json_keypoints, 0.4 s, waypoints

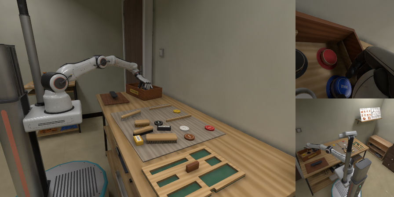R 780 284 43, -12 -15 -98, 76 -65 0, 28, tips 24 33 155, 24 100 157, 9 64 89, -15 61 80, -31 59 72. Base. Camera 203 -1056 440, 40 87 -29, 91 -41 1
{"arm": {"points": [795.2, 301.8, 160.8, 762.0, 299.8, 43.0, 798.8, 268.6, 43.1], "thumb": [23.6, 32.8, 155.3], "index": [23.5, 100.3, 156.9], "middle": [8.7, 64.2, 89.2], "ring": [-14.5, 60.6, 79.6], "little": [-31.0, 59.2, 71.9]}, "base": [0.0, 0.0, 0.000]}

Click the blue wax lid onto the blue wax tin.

{"arm": {"points": [795.7, 301.6, 143.2, 768.2, 294.9, 25.4, 793.8, 273.2, 25.4], "thumb": [23.8, 50.7, 149.2], "index": [26.5, 81.3, 148.9], "middle": [8.8, 64.3, 89.1], "ring": [-14.2, 60.4, 79.4], "little": [-30.4, 59.2, 71.7]}}
